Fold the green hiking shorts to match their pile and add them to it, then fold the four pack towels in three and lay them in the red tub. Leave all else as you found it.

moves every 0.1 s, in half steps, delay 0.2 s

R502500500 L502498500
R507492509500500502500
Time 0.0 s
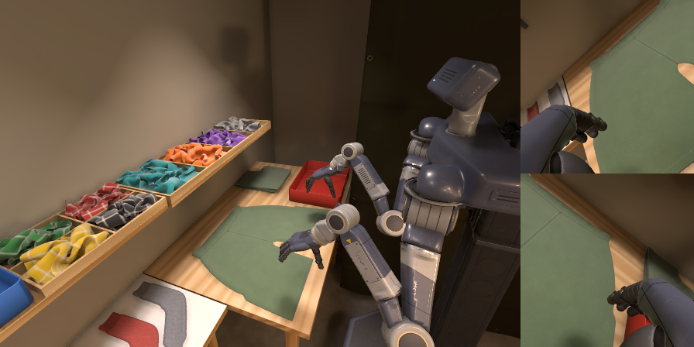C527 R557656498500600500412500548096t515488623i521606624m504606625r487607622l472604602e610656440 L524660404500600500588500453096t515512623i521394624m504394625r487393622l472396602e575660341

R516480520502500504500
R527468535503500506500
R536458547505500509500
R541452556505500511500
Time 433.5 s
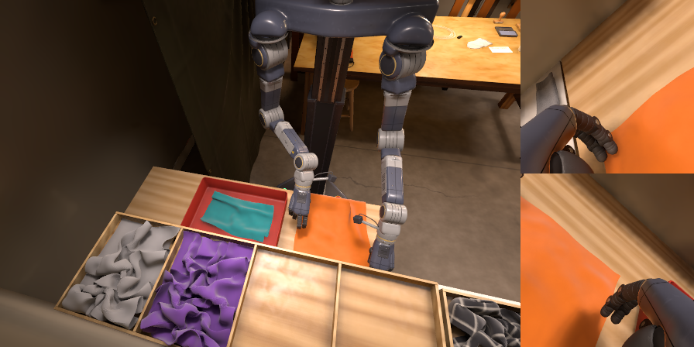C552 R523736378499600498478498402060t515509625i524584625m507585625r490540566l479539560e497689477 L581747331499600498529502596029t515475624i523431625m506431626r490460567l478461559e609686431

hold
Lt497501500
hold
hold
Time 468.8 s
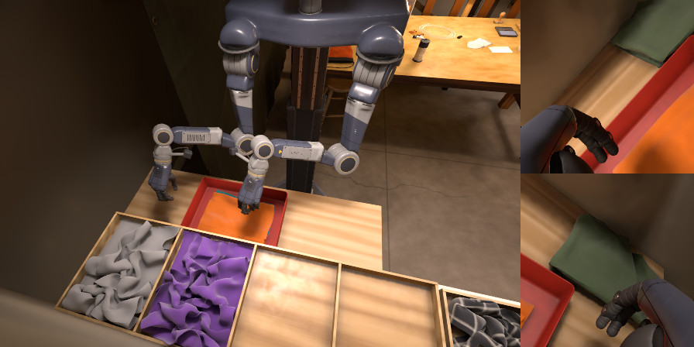C552 R397706394502600507465507406026t515526624i524568625m506567625r490540566l479539560e468684438 L473705378503600506547493588027t515474624i524433626m506432625r490459566l478461560e558680406

R512458495489494503500 L509460498490502506500
R519438490482492506500 L514444495487504509500
R524424485478490505500 L517430490483504510500
R526416480478488505500 L516422487481504512500
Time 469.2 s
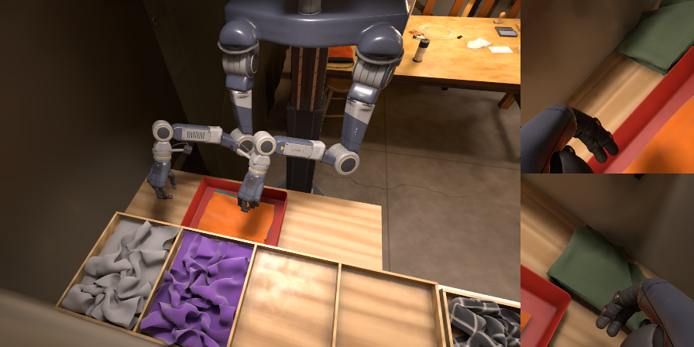C552 R399697392500600498469498405026t515526624i524568625m506567625r490540566l479539560e468684437 L474697377499600500549501587027t515474624i524433626m506432625r490459566l478461560e559680406

R527414476476488506500 L513418483481506512500
R527416474474488506500 L514420479481506512500
R530418472474486506500 L516420477481506512500
R532418471474486506500e498486468 L514420477480506514500
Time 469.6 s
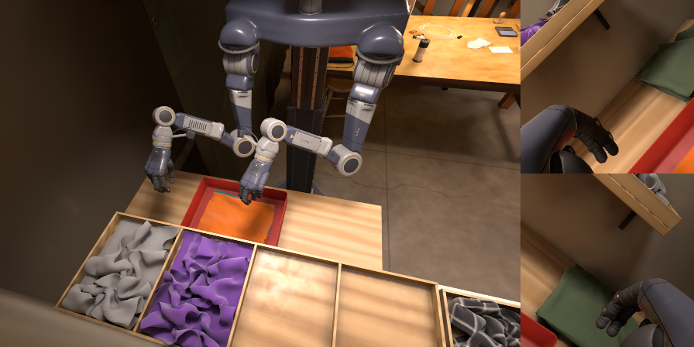C552 R404678386496598479478479405026t515526624i524568625m506567625r490540566l479539560e466682433 L477680372490598485552518583027t515474624i524433626m506432625r490459566l478461560e560680403

R535420468476486506500 L515420475480506514500
R535422466481486503500 L516422471483506510500e502482469
R536424464487486501500 L512424468488506507500e496474460
R535424457494486500500 L511424466493506504500
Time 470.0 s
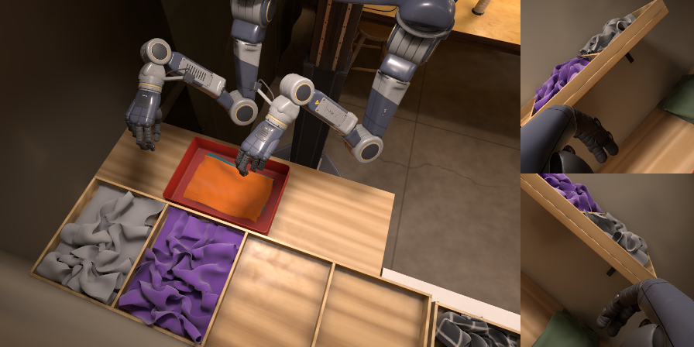C562 R424683371492592462481462410026t515526624i524568625m506567625r490540566l479539560e482701413 L491684352478594474560535572027t515474624i524433626m506432625r490459566l478461560e574699378

R532426452498486502500 L506424462498506502500
R534428453498486500500 L504426458500508500500
R536428451498486500500 L503428456500508500500
R536430447498486500500 L503428454500506500500
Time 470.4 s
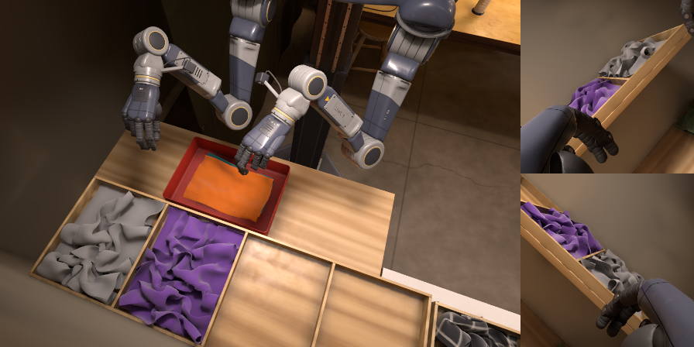C562 R431667360496591459491459409026t515526624i524568625m506567625r490540566l479539560e477692402 L491668343474593472563538567027t515474624i524433626m506432625r490459566l478461560e570691368

R537436443498486500500 L502432450500506500500
R538442437498486500500e502452458 L501440443500508500500
R535450432502484500500e504452460 L498448437502510498500
R531462430512484502500 L494460434507508493500
